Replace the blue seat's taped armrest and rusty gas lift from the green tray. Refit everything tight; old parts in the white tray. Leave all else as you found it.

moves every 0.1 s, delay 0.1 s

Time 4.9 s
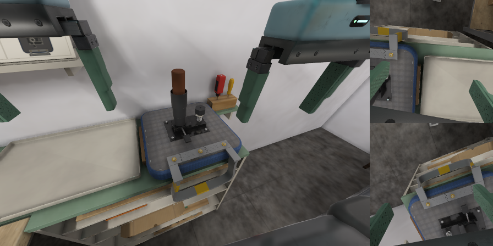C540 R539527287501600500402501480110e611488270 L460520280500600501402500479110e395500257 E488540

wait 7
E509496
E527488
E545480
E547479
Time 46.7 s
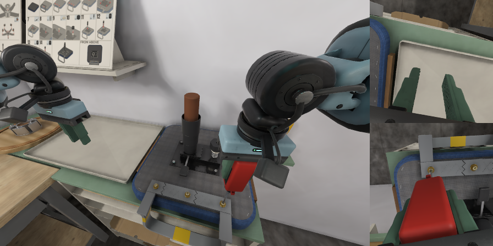C535 R531565288500600503400500506042e607504272 L421563316500600500403500526032e372521259 E500535

hold
hold
R501507501
hold
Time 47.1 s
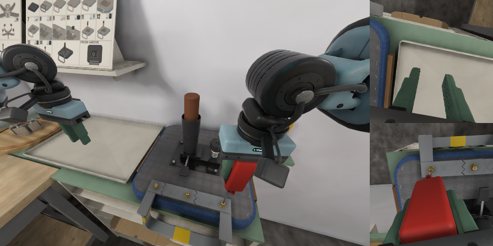C535 R531565288500600503400500506042e607504271 L421563316500600500403500526032e372521259 E500535

R501507500
hold
hold
hold
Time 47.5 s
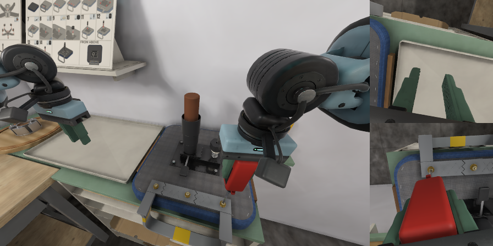C535 R531564288500600503400499506042e607504271 L421563316500600500403500526032e372521259 E500535

hold
hold
hold
hold
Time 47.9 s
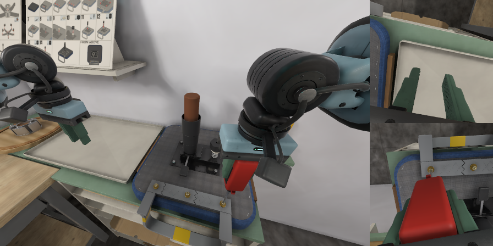C535 R531564288500600503400499507042e607504271 L421563316500600500403500526032e372521259 E500535

R501508501
R501507501
hold
hold
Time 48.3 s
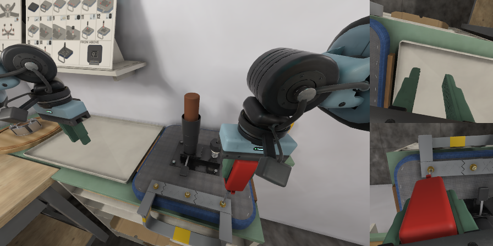C535 R531564288499600503400499506042e608504271 L421563316500600500403500526032e372521259 E500535

hold
hold
hold
hold
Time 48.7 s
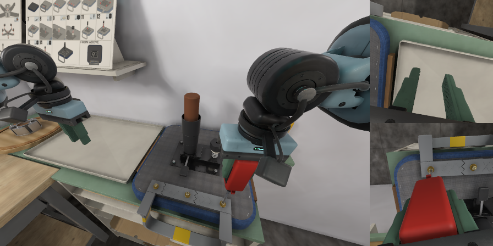C535 R531564288499600503400499506042e608504271 L421563316500600500403500526032e372521259 E500535

R501506500
hold
hold
hold
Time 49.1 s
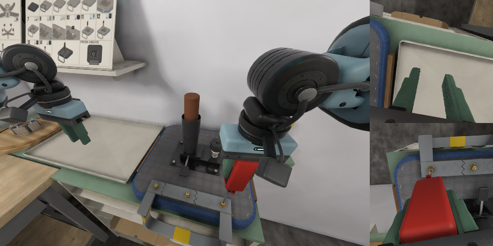C535 R531564288499600503400499506042e608504271 L421563316500600500403500526032e372521259 E500535

hold
hold
hold
R504493504499501499500
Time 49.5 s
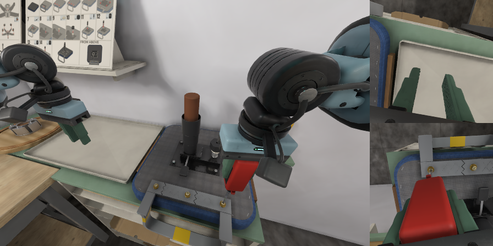C535 R531564288499600503400499506042e608504271 L421563316500600500403500526032e372521259 E500535

R510482508499503499500e505495492
R525478519500507499500e514497486
R536485528500510500500e520505486
R540492536499510500500e520511490
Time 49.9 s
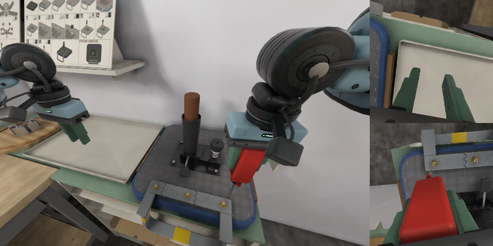C535 R538558293500600502401500513042e613504266 L421562316500600500403500526032e372521259 E500535

R538496539499508499500e515512495
R536498541500505499500e510512499
R535500542e507511501
R534503543e503510504
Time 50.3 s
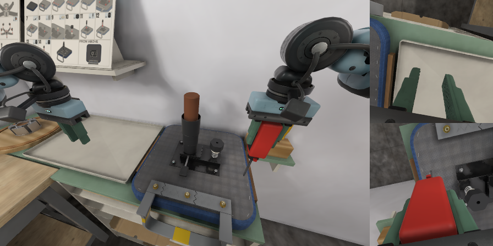C535 R555556309501600500403500523042e618509265 L421562316500600500403500526032e372521259 E500535

R533503544501501500500e500508506
R533503544e497508508
R533502544e494508511
R533503544e491508513
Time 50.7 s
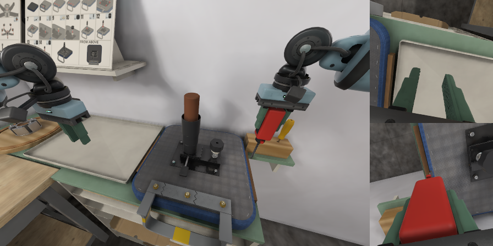C535 R569557328500600500403500524042e617513269 L421562316500600500403500526032e372521259 E500535

R532502544e487506515
R533504544501499499500e483507518
R532503543e479507520
R529503539501500499500e476507520
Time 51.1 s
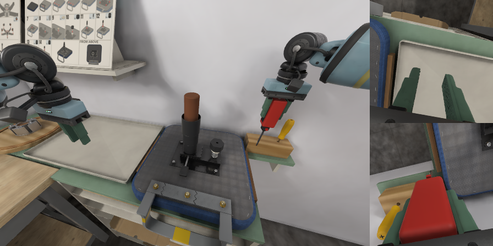C535 R583559347500600500403500524042e610516276 L421562316500600500403500526032e372521259 E500535

R525502535
R520500529
R510501516
R502500505
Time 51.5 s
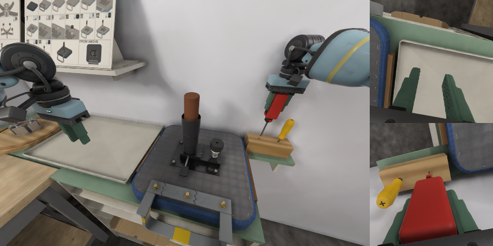C535 R593560360500600500403500524042e600519284 L421562316500600500403500526032e372521259 E500535

hold
hold
hold
hold
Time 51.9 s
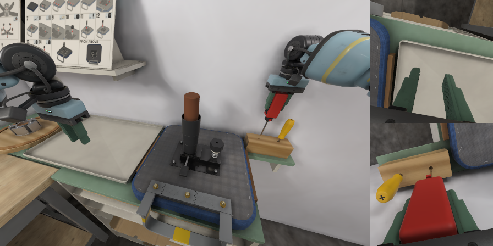C535 R593560360500600501403500524042e600519284 L421562316500600500403500526032e372521259 E500535

R499499500
R499499500
R499499500
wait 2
R500509499 L520507494
R500519498 L540514489e511495513
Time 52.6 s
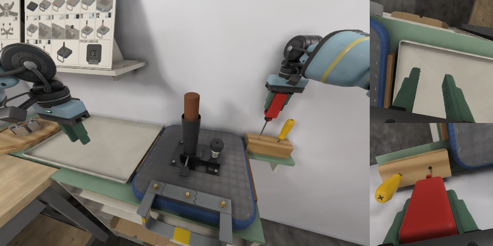C535 R593560360500600501403500524042e600520284 L422562316500600500403500525032e373521260 E500535

R501526498 L549517487e516492517
R501527500 L549516487500499500500
R500528500 L548518486
R499524500 L547517486
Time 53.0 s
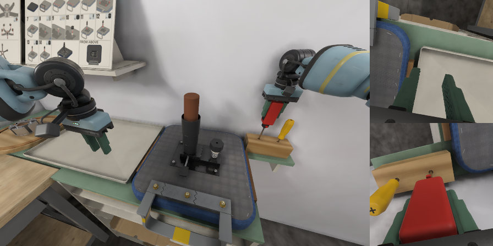C535 R593572360501600501403500524042e604525283 L443570311499600500403499525032e381519268 E500535

R499521499 L547517487e527496523
R500518499 L548517487e530495523
R500510500 L548516487e533496523
L548516486e536498523
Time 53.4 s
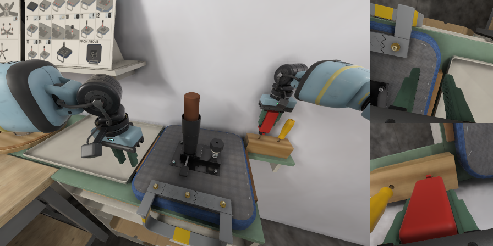C535 R593581360501600501403500524042e606528283 L463577305499600500403499525032e394516279 E500535

L547517486500499499500e538498521
L548517487
L548517487
L548516487
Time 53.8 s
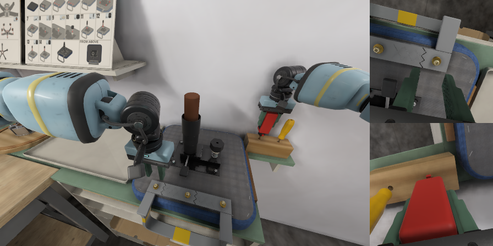C535 R593581360501600501403501524042e606528283 L484585299499600500403499524032e412517288 E500535

L547516487
L544516488e545504510
L528510492
hold
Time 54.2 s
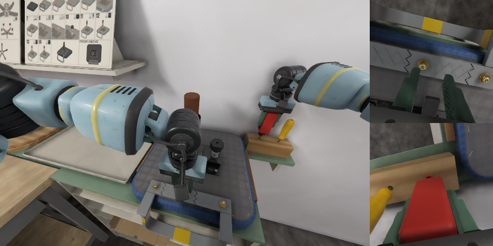C535 R593581360501600501403500524042e606528283 L503591294499600500403499524032e430518292 E500535

hold
hold
L500500500
hold
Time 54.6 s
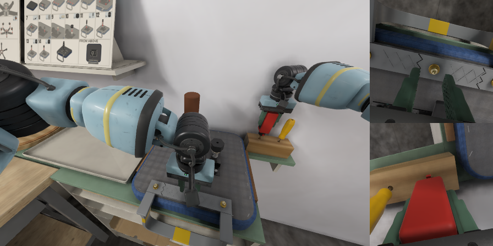C535 R593581360501600501403501524042e606528283 L504591293500600500403500524032e430518292 E500535

R500500500500500500528 L499506501
L496517503
R500490500 L496523503
R500471500 L498521502
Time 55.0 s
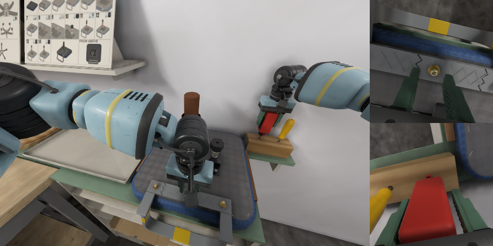C535 R593580360501600501403501524069e606527283 L503596294500600500403500524032e429522293 E500535

R500455500 L500515501
R500451499
R499456492 L500502500501500500468
R499463481e510478486
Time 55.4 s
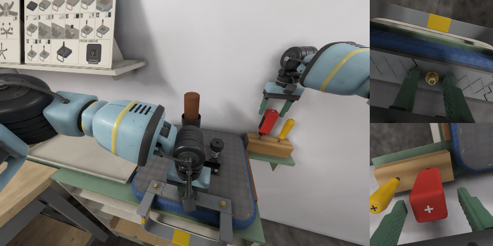C535 R593562360501600501403500524070e602519283 L503601295500600500403500524032e430524294 E500535

R500471469e525479475 L499501499500500500500
R499479459
R498486455
R498485454 L500501499
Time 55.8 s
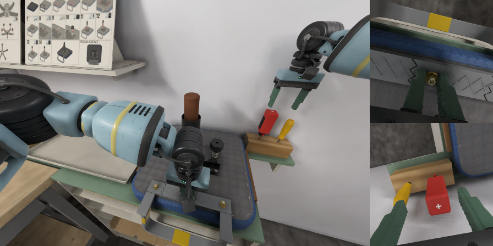C535 R593551345501600501403501524070e615513270 L503601295500600501403500524017e429524294 E500535

R498485454499500501500
R497485453
R498486453e522498470
R498485454e519498471
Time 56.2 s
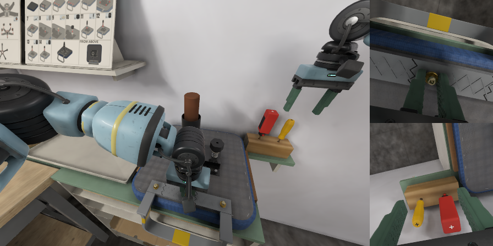C535 R592545326501600501403501524070e626512257 L503601295500600501403500524017e430524294 E500535

R498489464e513499479
R499495482e506501491
hold
hold
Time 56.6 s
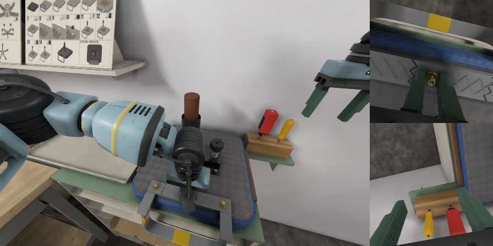C535 R592541314501600501403501524070e630512252 L503601295500600501403500524017e430524294 E500535

hold
hold
hold
R501500501
hold
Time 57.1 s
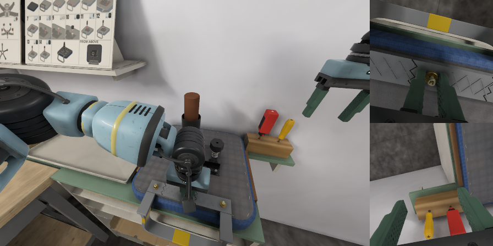C535 R592541314501600501403501524070e630512252 L503601295500600500403500524017e430524294 E500535

hold
R500500500
hold
L500499500
L500495500
L500492501
L500492501
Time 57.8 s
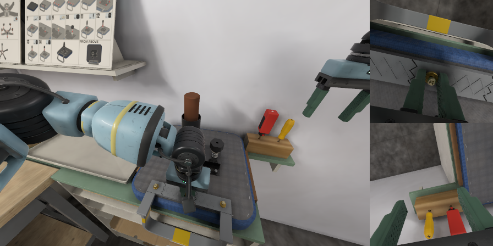C535 R592541314501600501403501524070e630512251 L503600295500600500403500524017e429523294 E500535

L500494500
L500495500
L503493503
L510490508
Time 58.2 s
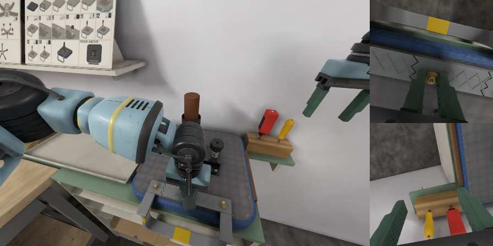C535 R592541314501600501403501524070e630512252 L503598295500600500403500524017e429522293 E500535

L518491513
L523496517
L525500518
L526501519
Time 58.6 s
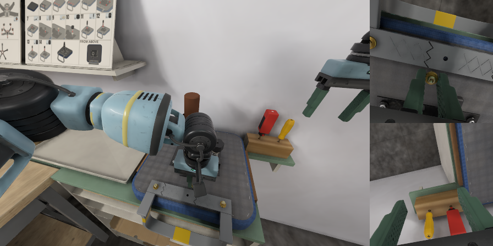C535 R592541314501600501403501524070e630512252 L511595301500600500403500524017e438523294 E500535

L521505516
L513511509e515504500
L505511504e507502500
Le501504501
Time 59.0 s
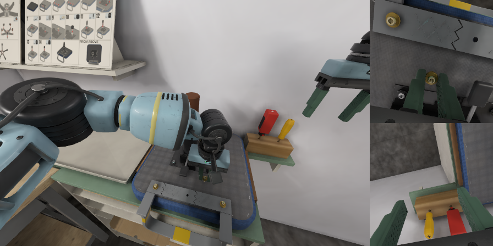C535 R592541314501600501403501524070e630512252 L519598307500600500403500524017e445526294 E500535

L500505499
L500508500
L500513500
L500514500
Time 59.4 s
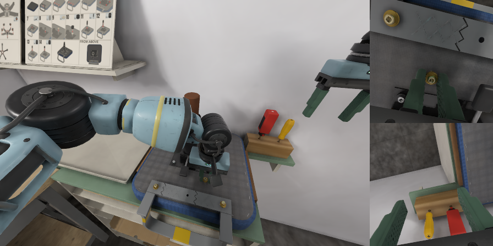C535 R592541314501600501403501524070e630512252 L519601307500600500403500524017e445528295 E500535

L500510500
L500505500
hold
hold
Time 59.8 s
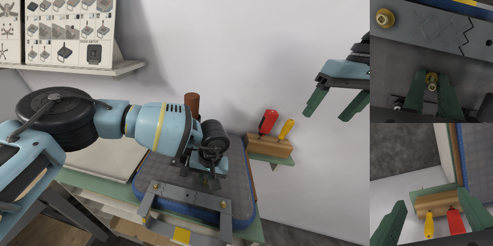C535 R592541314501600501403501524070e630512252 L519604307500600500403500524017e445530295 E500535

L500501500500500500515
hold
hold
hold
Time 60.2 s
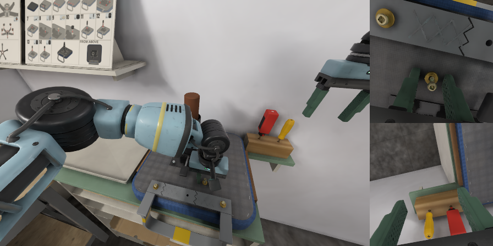C535 R592541314501600501403501524070e630512252 L519604307500600501403500524032e445530295 E500535

L501491498
R500500500 L503475495
L508468487e505480495
L516476473e513482494
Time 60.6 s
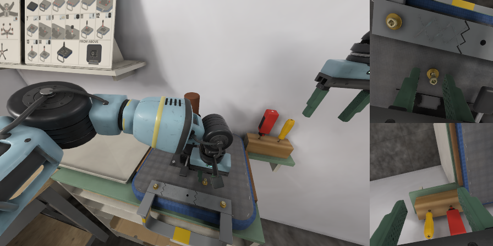C535 R592541314501600501403501524070e630512251 L520595304501600501403500524032e446525294 E500535

L522486464e520487494
L524489462e523489493
L518493471e517492494
L508495486
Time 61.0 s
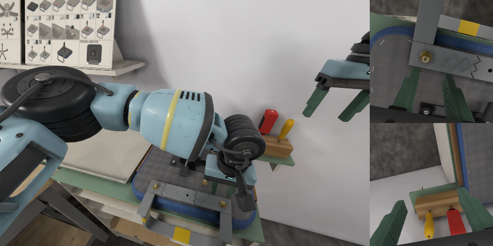C535 R592541314501600501403501524070e630512252 L529591289500600501403500524032e454520291 E500535

L501499497
hold
hold
L500501500
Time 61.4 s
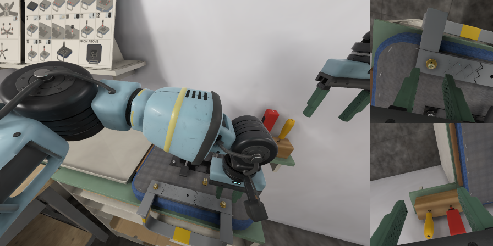C535 R592541314501600501403501524070e630512251 L530590288500600500403500524032e454519291 E500535

hold
L500501500
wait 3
L500513499
L500526499
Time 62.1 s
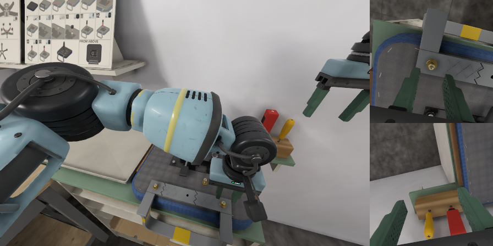C535 R592541314501600501403501524070e630512252 L530592288500600501403500524032e455520291 E500535

L500528499
L500521499
L501511499
hold
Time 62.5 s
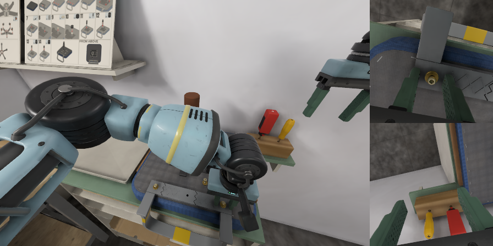C535 R592541314501600501403501524070e630512251 L530601288500600501403500524032e456525292 E500535

hold
L500501500499500500468
hold
hold
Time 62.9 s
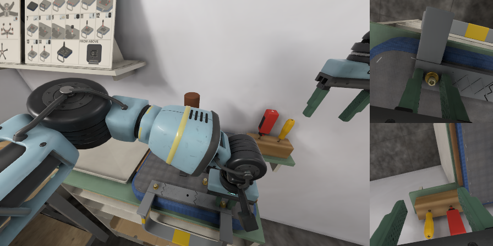C535 R592541314501600501403501524070e630512251 L530601288500600500403500524017e456525293 E500535

hold
hold
hold
L500497500
L500494500500500500500
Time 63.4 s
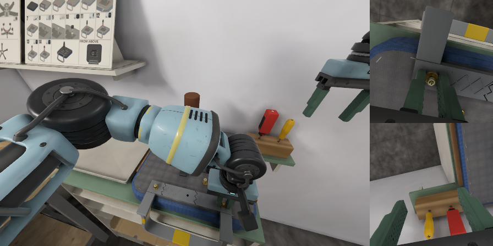C535 R592541314501600501403501524070e630512251 L530601288500600500403500524017e456525293 E500535

L500492500
L500493500
L500494500
L501494502
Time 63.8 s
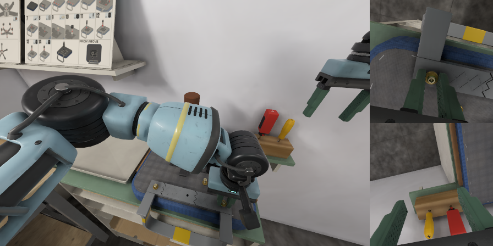C535 R592541314501600501403501524070e630512251 L530598288500600500403500524017e455524292 E500535

L504492509
L508490519
L512493528
L513500531
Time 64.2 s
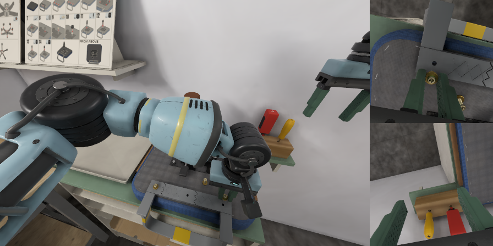C535 R592541314501600501403501524070e630512251 L532595294500600500403500524017e458525292 E500535

L510508523
L505513513
L502510506501500500500
L500504502
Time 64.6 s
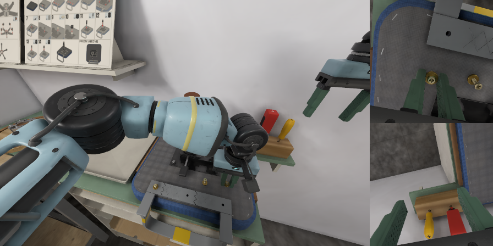C535 R592541314501600501403501524070e630512251 L536598302500600500403500524017e461529292 E500535

L500505500
L500511499
L500514499e502504500
L500513500
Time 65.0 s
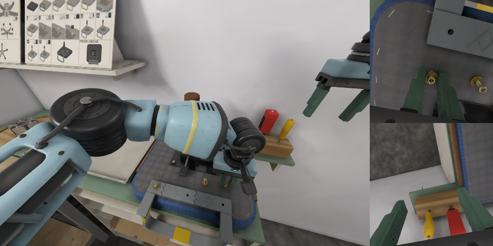C535 R592541314501600501403501524070e630512251 L536602302500600500403500523017e461530292 E500535

L500507500
L500503500
hold
hold
L500501500500500500515
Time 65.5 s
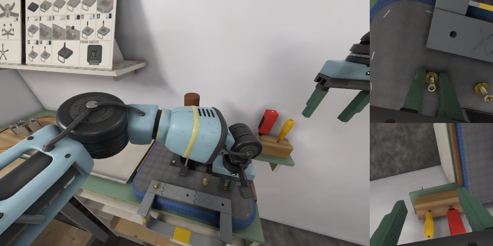C535 R592541314501600501403501524070e630513252 L536604302500600500403500524017e462531292 E500535

hold
hold
hold
L497492500
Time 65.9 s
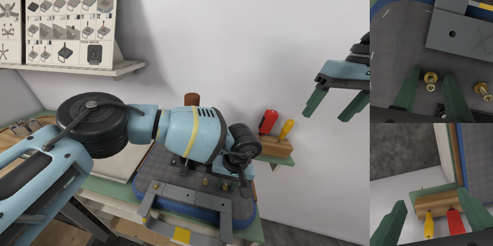C535 R592541314501600501403501524070e630513252 L536604302500600500403500523031e462531293 E500535

L491475500
L477470501
L461481499
L451492499
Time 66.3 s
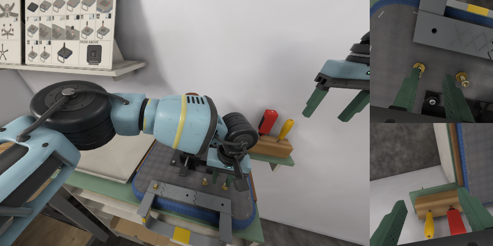C535 R592541314501600501403501524070e630513252 L526595302500600500403500524032e451525294 E500535

L448495499e449488501
L448496499e450489498
L448496499e451493496
L448496499e451495492
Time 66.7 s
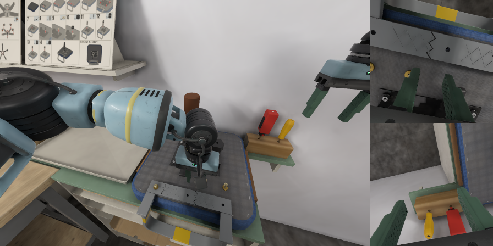C535 R592541314501600501403501524070e630512252 L504593302500600500403500524032e429521293 E500535

L448495499
L448496499
L448495499
L460497499
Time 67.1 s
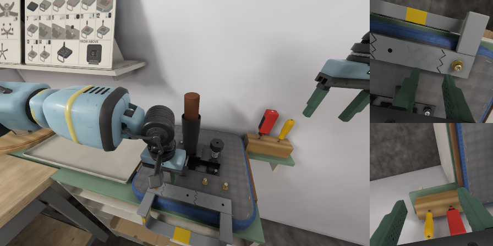C535 R592541314501600501403501524070e630512251 L481591301501600500403500524032e407520287 E500535

L481499499e484498492
L496500500
hold
hold
